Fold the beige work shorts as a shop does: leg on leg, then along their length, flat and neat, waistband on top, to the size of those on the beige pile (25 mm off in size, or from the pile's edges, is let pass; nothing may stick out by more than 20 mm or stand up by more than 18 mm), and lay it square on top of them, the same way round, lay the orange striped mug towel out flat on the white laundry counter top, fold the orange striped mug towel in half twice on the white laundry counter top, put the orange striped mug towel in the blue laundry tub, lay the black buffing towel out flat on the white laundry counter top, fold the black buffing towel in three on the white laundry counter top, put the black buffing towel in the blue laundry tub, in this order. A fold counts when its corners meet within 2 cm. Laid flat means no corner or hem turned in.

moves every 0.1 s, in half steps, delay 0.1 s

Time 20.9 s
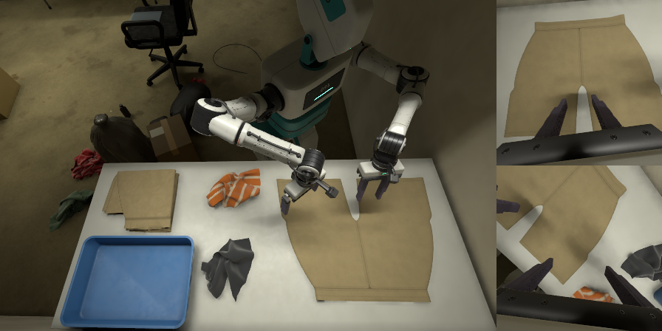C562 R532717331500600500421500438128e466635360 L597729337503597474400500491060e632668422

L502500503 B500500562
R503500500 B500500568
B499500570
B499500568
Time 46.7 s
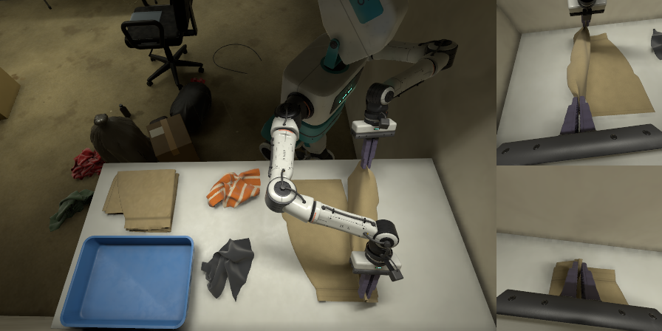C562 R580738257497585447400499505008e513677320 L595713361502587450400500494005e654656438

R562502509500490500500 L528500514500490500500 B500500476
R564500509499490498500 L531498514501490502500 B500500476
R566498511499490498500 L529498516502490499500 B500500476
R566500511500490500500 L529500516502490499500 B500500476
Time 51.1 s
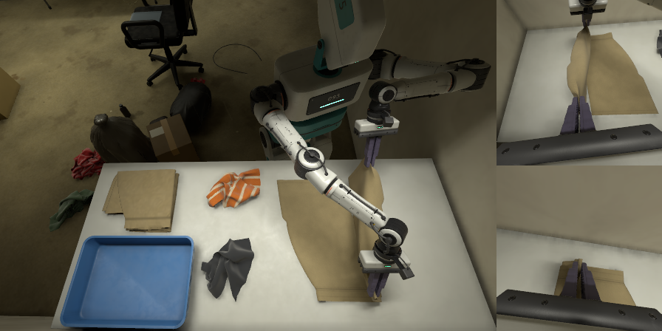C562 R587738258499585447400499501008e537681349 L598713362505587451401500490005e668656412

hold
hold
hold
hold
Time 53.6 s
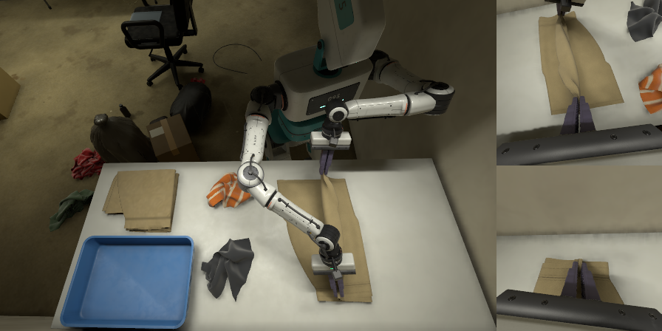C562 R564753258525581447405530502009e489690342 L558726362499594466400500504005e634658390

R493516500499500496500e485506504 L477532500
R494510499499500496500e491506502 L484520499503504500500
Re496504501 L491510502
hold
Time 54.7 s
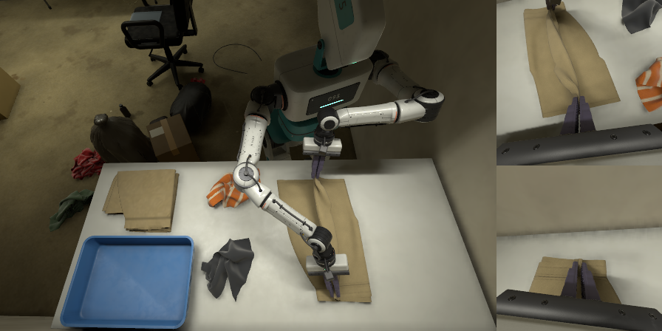C562 R562757258528580447406534501009e486692342 L552733362497595469400500508005e629662388

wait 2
R506500501 L503500500 B500500499
R510500500500498500500 L504500499500498500500 B500500496
R512500499 L504500499 B500500492
R512500499500498500500 L506500501500498500500 B500500488
R517500500500498500500 L508500501500498500500 B500500485
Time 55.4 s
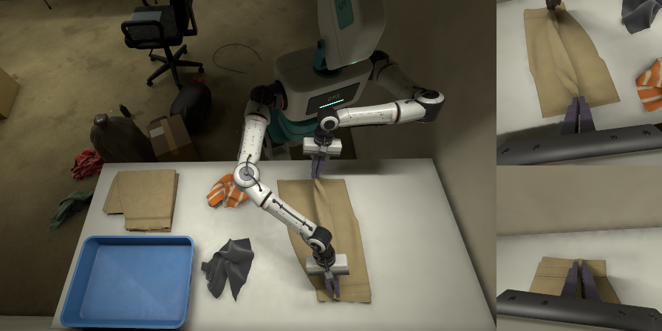C562 R561757258528580447406534502009e486692343 L552733362497595469400500509005e629662387

R526500501500496500500 L513500500500496500500 B500500483
R536500501500494500500 L517500500500494500500 B500500482
R541500502500494500500 L520500500500494500500 B500500480
R547500502500494500500 L520500500500494500500 B500500479
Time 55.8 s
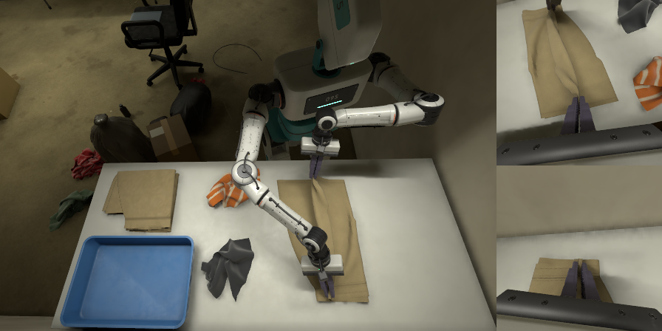C562 R557757258527580446406534504009e485693346 L550733362497595469401500511005e627662383

R548500501497494500500 L523500500500492500500 B500500478
R550500500497492500500 L524500499500492500500 B500500479
R551500502500492500500 L523498500500492500500 B500500480
R554500502500492500500 L523498500502492499500 B500500482
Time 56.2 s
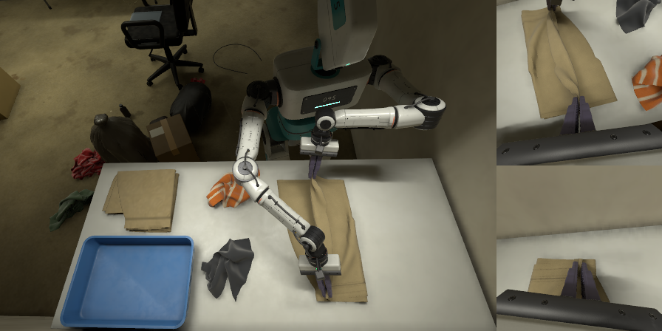C562 R555757258526580445406534504009e486694349 L549733362496595469401500512005e627661379

R550500500500492500500 L523500500502494499500 B500500484
R546500501500494500500e538496497 L522500499500494500500 B500500487
R541500502500496500500e533492498 L519500498500494500500 B500500490
R536498501498496501500 L516500501500494500500 B500500493
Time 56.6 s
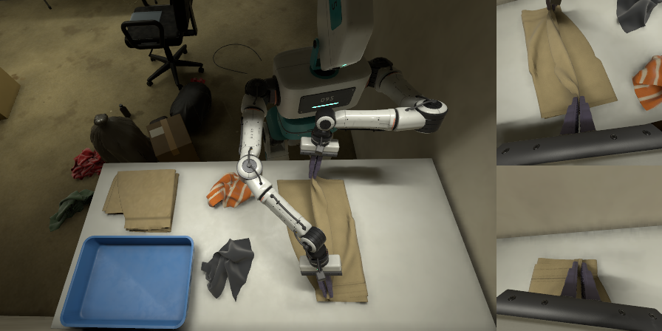C562 R556757258527580446406534504009e490694351 L550733362497595469401500511005e627661376

R527500500500496500500 L513500500
R522500499499496498500 L510500500500498500500
R518500501 L507500500500498500500
R510500500500498500500 L506500501
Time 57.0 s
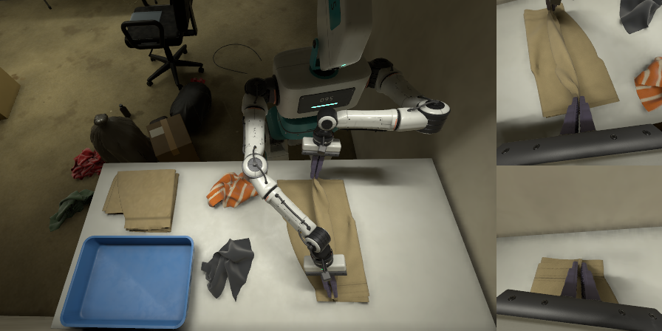C562 R560757258528580446406534502009e494694352 L552733362497595469400500509005e628661376

R504500499
hold
hold
R500500500
hold
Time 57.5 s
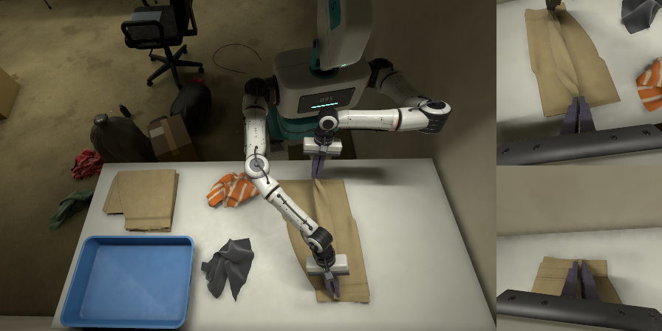C562 R562757258528580447406534501009e495694352 L553733362497595469400500509005e629661376

hold
L493506500
L486514501500502500500
L478522501500504500500
L474526502500506500500
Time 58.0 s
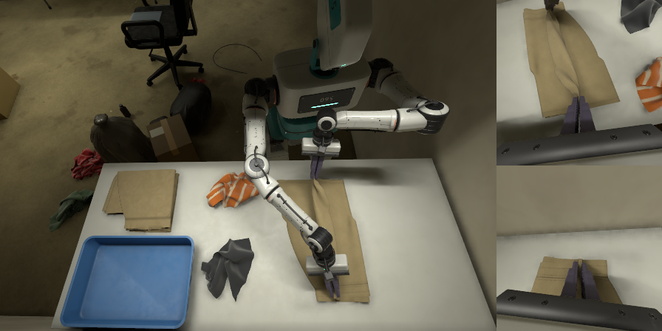C562 R562757258528580447406534501009e495694352 L551734362497595469400500509005e627661375

L473530500
L472530499501504502500
L473530500501506502500
L476530501500506500500
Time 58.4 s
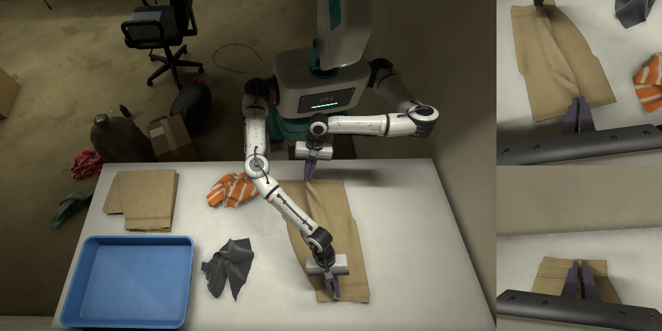C562 R562757258528580447406534501009e495694352 L545741362496595469401500513005e621665374

L476532501500506500500
L476534501500508500500
L477534502500508500500
L478534501500508500500
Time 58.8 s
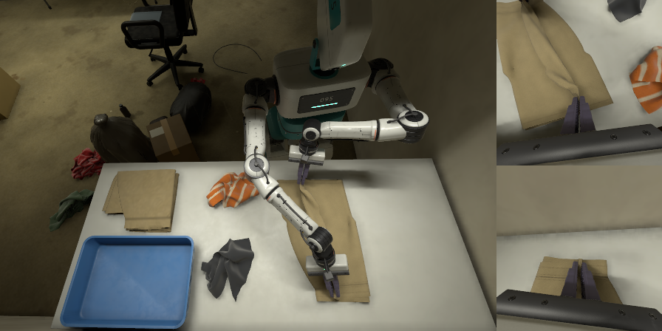C562 R562757258528580447406534501009e495694352 L540748362495595470402500518005e616669373

L478534501501508502500
L478534501501508502500
L484528502500506500500
L488520501500504500500
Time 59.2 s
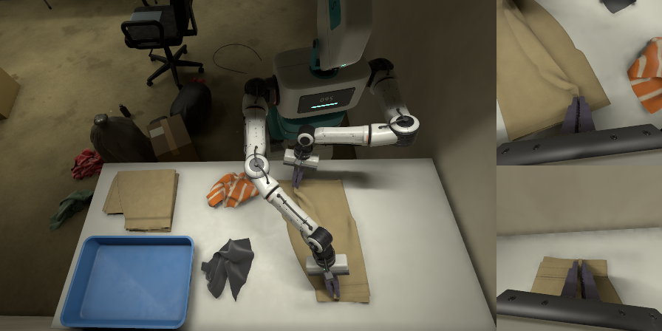C562 R562757258528580447406534501009e495694352 L535755362493595470403500523005e612674372

hold
L497504502
L498502501
hold
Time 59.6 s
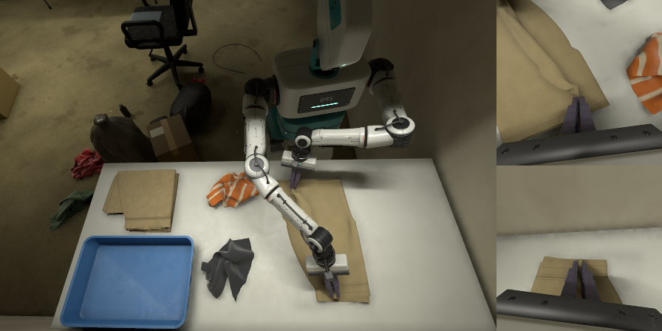C562 R562757258528580447406534501009e495694352 L533758362493595470403501525005e610675372

hold
R499500498 L498502501500500503500
R499500498500500503507 L497502502501500504509
R496500498499500506500 L495500504502500506500
R496500498499500506518 L494500502502500506518
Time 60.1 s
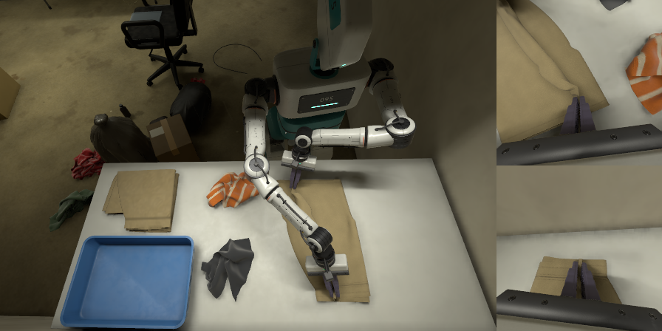C562 R561757258528580447406534501009e495694351 L533758362492595470403500525005e611675372

R493502498499500506500 L494500502502500506500
R492502499499500506523 L494498502502500506505
R494502499499502506500 L496498501502500506500
R496500501501502504500 L494498499
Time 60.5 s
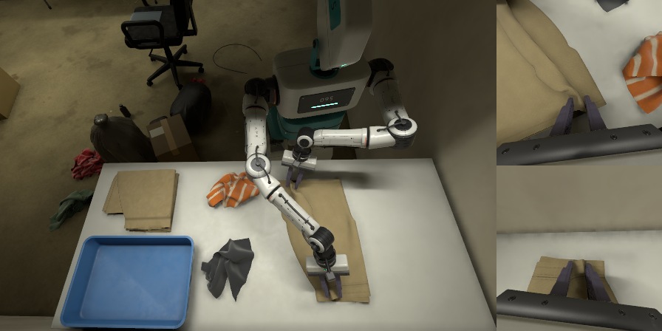C562 R560757258524581447404529501032e496693351 L532758363487595471403495525028e612676372

R491500502 L490500500500500503500
R483500500500500503500 L483500500501500504500
R474502499501500504500 L473500500501498504500
R470502500501500504500 L466500501502496506500
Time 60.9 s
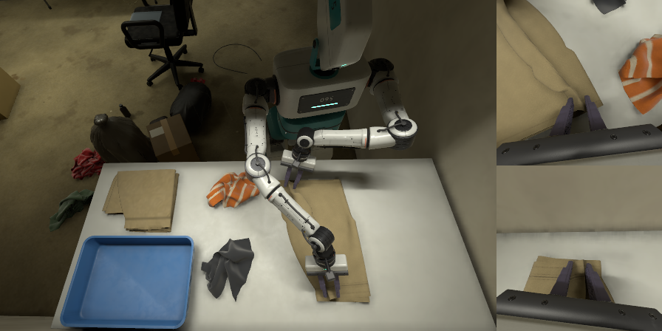C562 R558757258522582446404527502032e496693351 L529758363484595472404492525028e612677372

R466500501499500506500 L464500502502496506500
R464500499500500507500 L466500501502498506500
R467500500502500506500 L467500502500498507500
R470500500499500506500 L471500502500496507500
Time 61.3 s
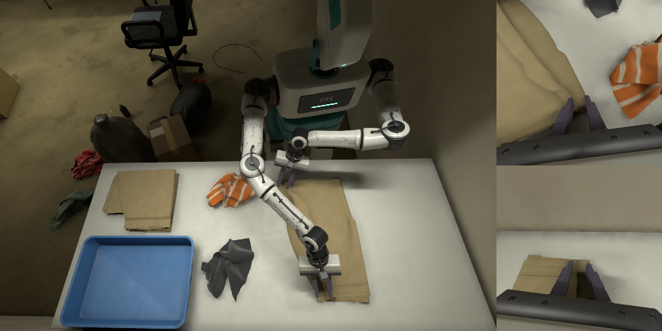C562 R551757258518583447403522502032e491692351 L522758363481594473403487523028e607679372

R471500502499500506500 L474500502500496507500
R470502500500500507500 L477500500500496507500
R472502499 L484500499502498506500
R473500500501500504500 L488498501502498506500
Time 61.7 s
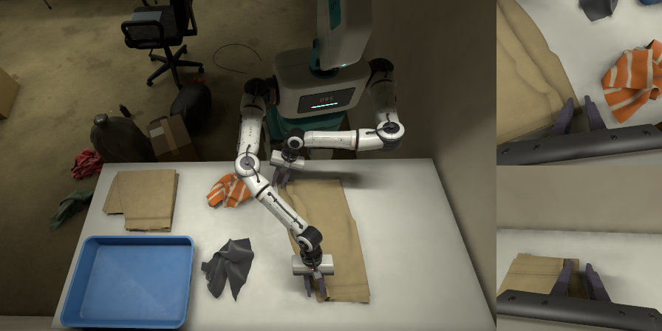C562 R544757258514583447402518502032e487692352 L516758364477593473404482520028e604680372

R474498502e484490499 L493498500501498504500
R477496502501500502500 L497496500500498503500
R475492504 L499492498500498503500
R478488504 L497488500
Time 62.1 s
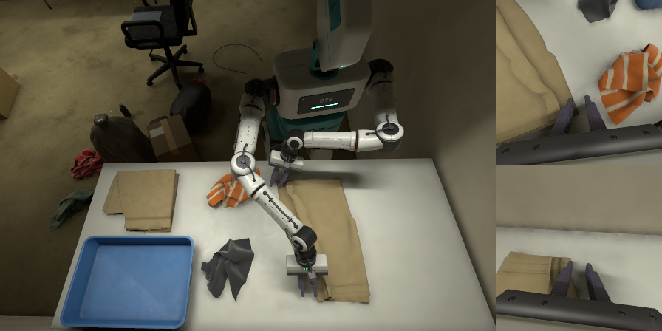C562 R538757258512584447401516502032e483691352 L514757364475593473404479518028e605681372

R479486508503500500500 L498484501501498502500
R479482508 L498482501
R479480508 L500478500500498503500
R481478512 L500476500
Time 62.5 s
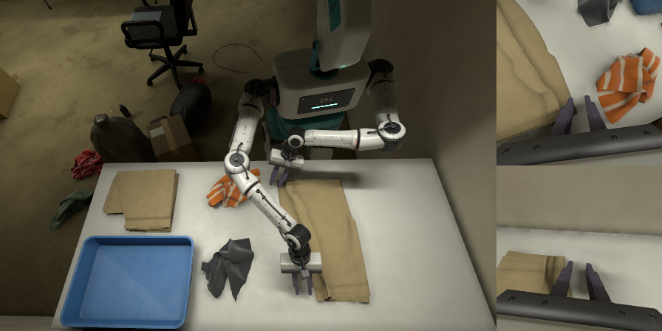C562 R533753260512584448401516502032e478689353 L514754364474593473404477517028e605680372

R481474512503498500500 L499474498501500502500
R482472513 L497472500501500502500
R482472513 L499470498500498503500
R484472512 L498470501500498503500
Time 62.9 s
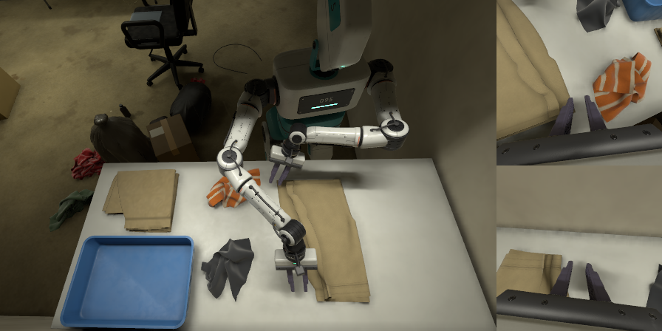C562 R529748262513585449401516501032e473686355 L513748364472592473404476516028e606677372

R487476510 L500476500
R492484509503500500500 L500482500501500502500
R496492505 L500490500
hold
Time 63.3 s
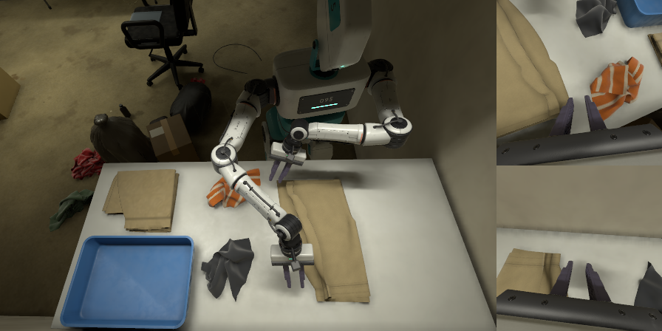C562 R526743265513585450401516501032e469684356 L513742364471592473405474515028e607675372

hold
R501496504501494502505 L514494499502494499503
R501490512504488502515 L530488497504488499508
R503484520508480504500 L546480495509484498500
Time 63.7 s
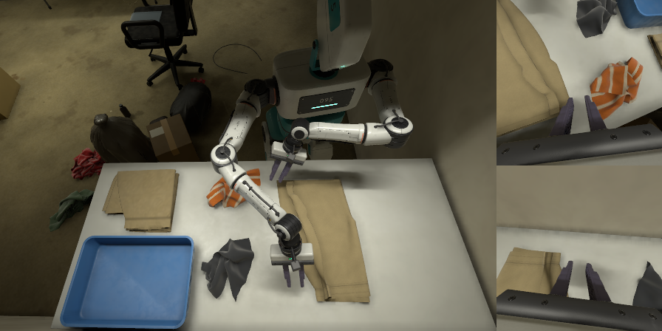C562 R526742265513586451401515499032e469684356 L514742364472592473404474513028e608674372

R504482525509474506524e497486500 L561474495510480497506
R502484529510472507500e495482504 L567474493510476497500
R501486532510472507509 L567476493510476497505
R502488529512472506500 L566478491510478497500
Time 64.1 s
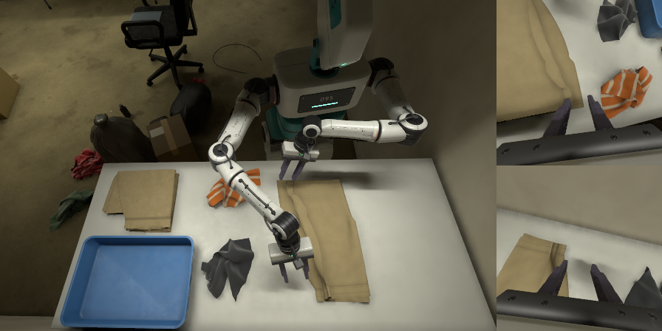C562 R527738271518589459402512482057e467680357 L527736362476594476403475497042e618671372

R503486530512472506510 L564476489510478497505
R502492533510472507500 L564480489512476496500
R501492532510472507510 L566486488511476494506
R501494532512472506500 L566490488509478496500
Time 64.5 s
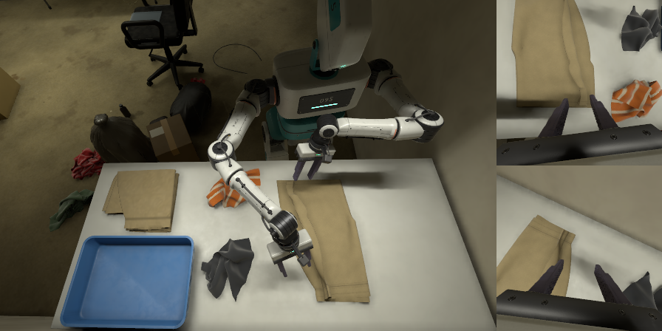C562 R527736278521593471408509462076e467679357 L541731360482596480405478478052e629669374

R502496533510472507507 L566492488510478497506
R502498533508472507500 L565494487510476497500
R506502535506472508506 L566498485508474497505
R512504536503472508500 L570500483508474497500
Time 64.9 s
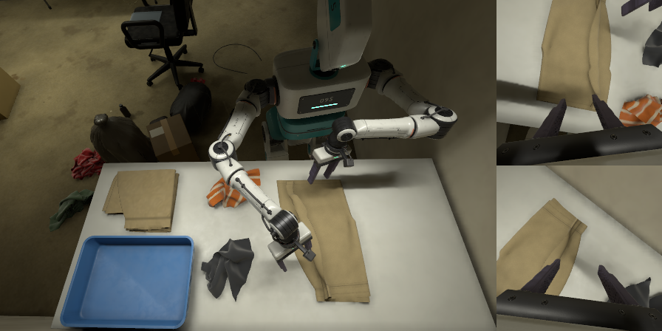C562 R528735285522596482418508444093e468679356 L556730357488598485410482460064e639669377

R519504536502470509505 L573502481508474497506
R523506538502470509500e509494496 L572502479508474497500
R530508540502472509506e512490496 L570500477508474497506
R534510539503472508500 L571500475508474497500
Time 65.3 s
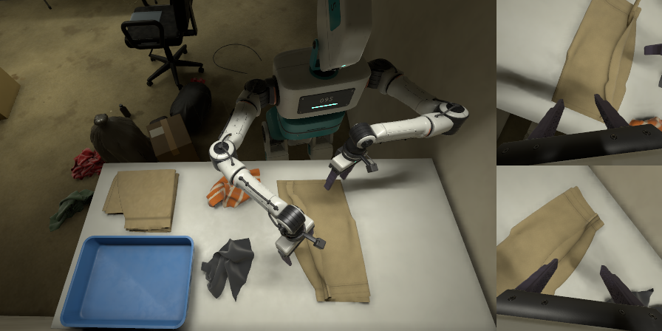C562 R532736293519598488432504426104e469678356 L572730353492599488420487442075e649670381

R537512540503470508505 L572500473508476497506
R539512538502470509500 L571500475508476497500
R539512538502470509506 L566500475506474498506
R538512537502470506500 L565500474505474496500
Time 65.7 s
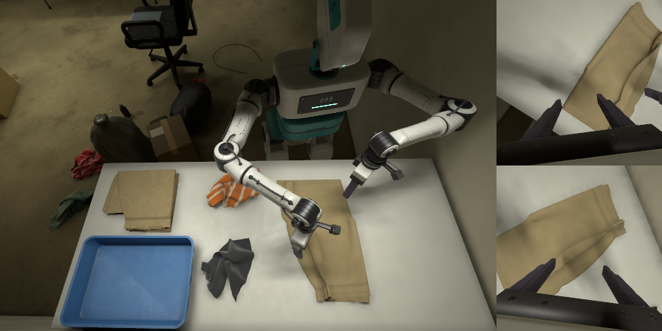C562 R540738302514599493450501413115e473678355 L588730347496600493433492427087e657671385

R536514535502472506505 L561500475506474495506
R534514532502472509500 L555500477508474497500
R530514530502470509500 L552500476506474498500e512496509
R525514526500472507500 L545502476505474504500e513496510
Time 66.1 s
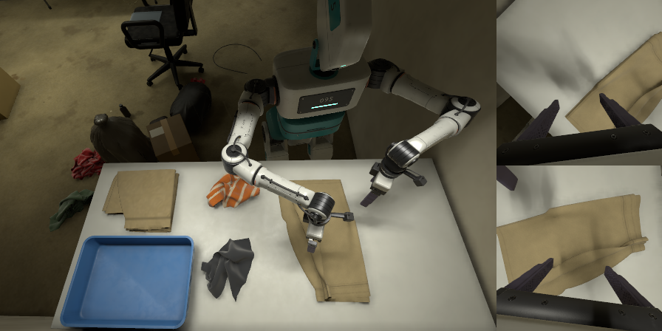C562 R548741309509600497471500404126e480678353 L601730341499600498449497414099e662671388

R520516523501474504500 L538502477504474509500
R518520521501474504500 L534504479504474512500
R520522520501474504500 L530506480502474513500
R517526520501476504500 L529510478504474515500
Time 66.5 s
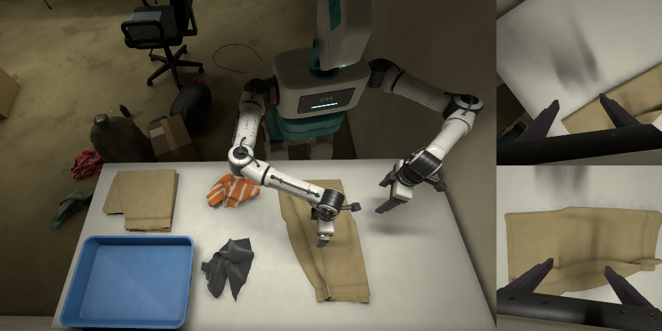C562 R553744315505600499492500400126e484679352 L610730336493600501467499406099e665672391

R516528518500476503500 L526512478504474515500
R515530516500476503500 L523514478502474516500
R514530515500476503500e518508497 L520514480502476516500
R510524510500480503500e512502499 L515512484501480512500
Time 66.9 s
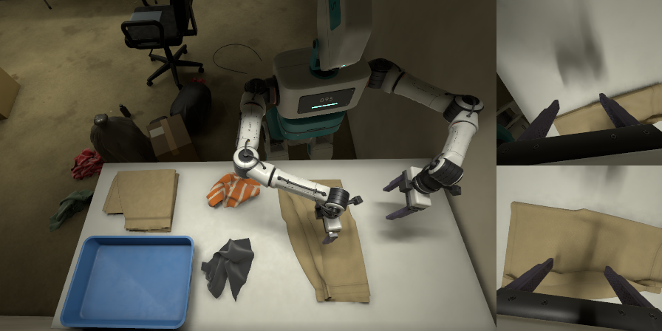C562 R556750318502600500509500400126e488682351 L615732332482598502485499401099e669676393

R505518506500486503500 L509508488502486509500
R502516503 L505504494501492504500
R501516502500498500500
R500516500
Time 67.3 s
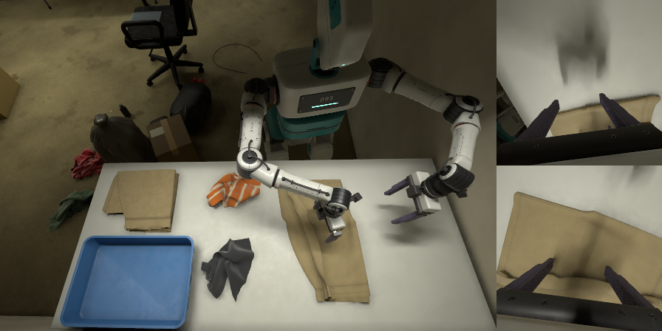C562 R558755320500600500522500403126e490683351 L618735329474597500498500400099e671678395

R500514500
R500514500
R500514500
hold
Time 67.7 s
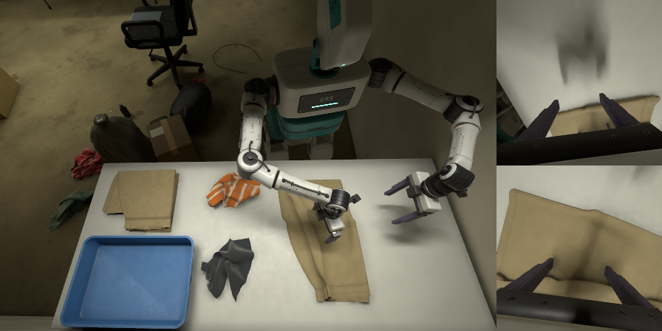C562 R558759320500600500523500403126e490685351 L618735329474597500499500400099e671678395

R500502500
hold
hold
R494498499
R488496497
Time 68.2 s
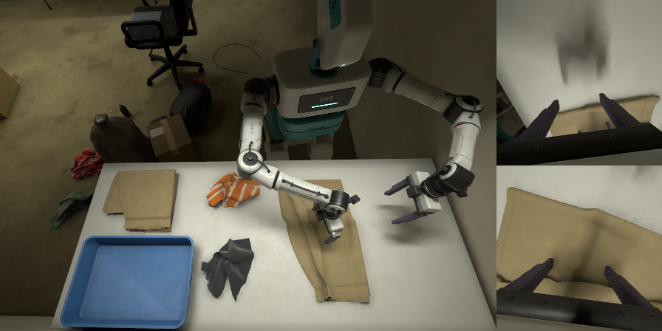C562 R558760320500600500523500403126e490686351 L618735329474597500499500400099e671678395

R481496494
R472498493
R470500493
R472500493
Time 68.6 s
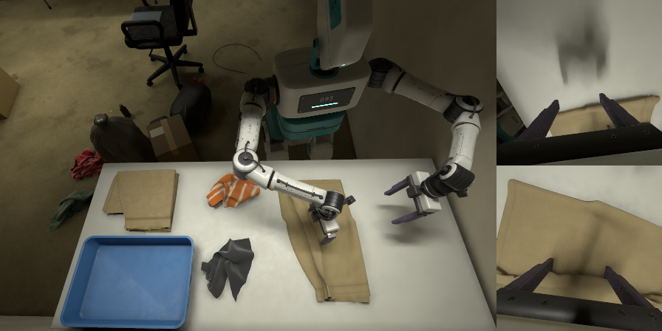C562 R554759319500600500523500403126e486685352 L618735329474597500499500400099e671678395

R472500493
R470500493
R471500494
R472500493
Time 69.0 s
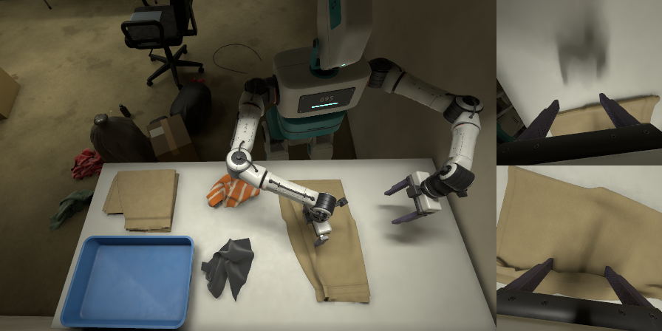C562 R547759318500600500523500403126e481686352 L618735329474597500499500400099e671678395

R471500492
R470500493
R471500494e481494504
R472500493e479490506
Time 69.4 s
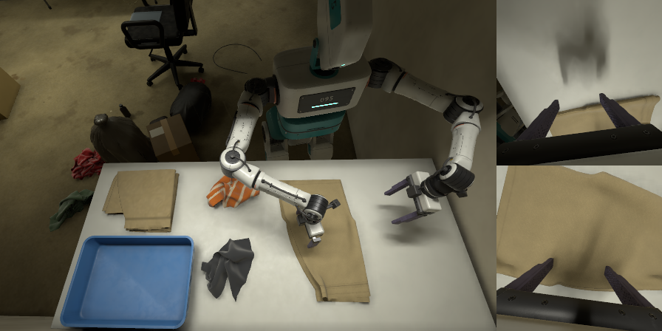C562 R540759316500600500523500403126e476686354 L618735329474597500499500400099e671678395

R471500492
R470500493
R467498492
R467500492
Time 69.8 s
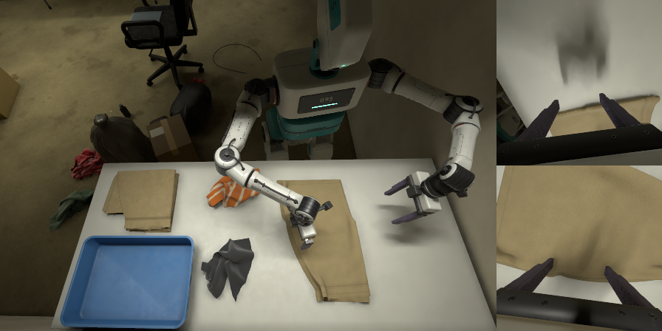C562 R534759315500600500523500403126e471685355 L618735329474597500499500400099e671678395

R467500490
R467500490
R467498492
R470498493
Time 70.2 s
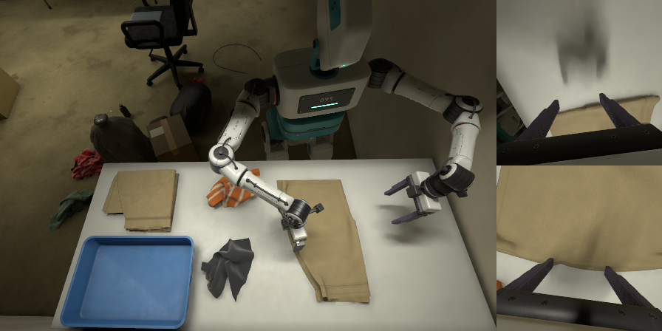C562 R526759313500600500523500403126e466685357 L618735329474597500499500400099e671678395

R471498492
R472500493
R476500495
R480498497
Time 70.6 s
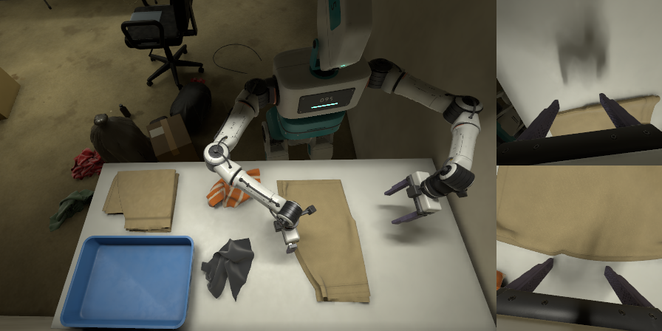C562 R520759311500600500523500403126e462685359 L618735329474597500499500400099e671678395

R482494499499504506500
R483492498499508508500
R484486499497508510500
R486480501497508510500
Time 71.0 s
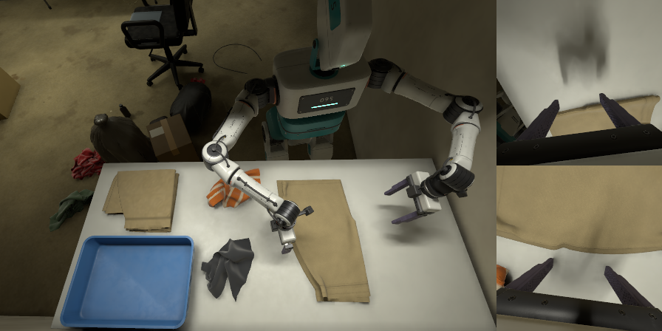C562 R516757311496600500519500402126e461684359 L618735329474597500499500400099e671678395

R486472501498510511500
R487468500500510510500
R490464500500510510500e512472496
R491464502498508511500e512472496
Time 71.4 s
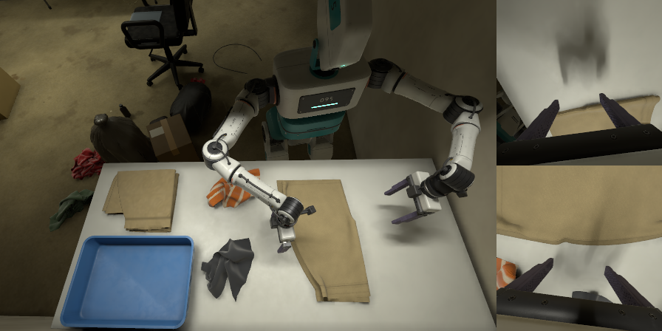C562 R513751311489599499512500401126e462681359 L618735329474597500499500400099e671678395

R494468502499506508500
R497478502499506506500
R498488501
L500500500
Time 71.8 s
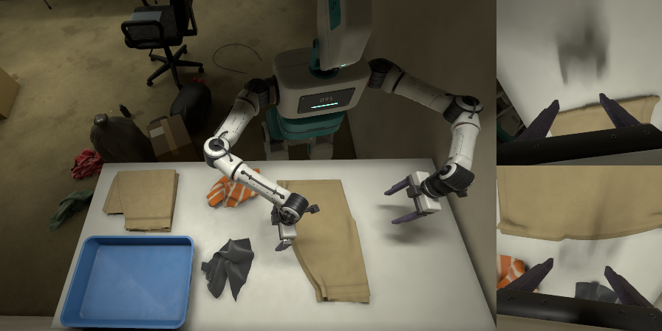C562 R512745311483599499507500400126e464677358 L618735329474597500499500400099e671678395

hold
hold
R519496488497500500493
R540488477492500496476
R562482463490502493500
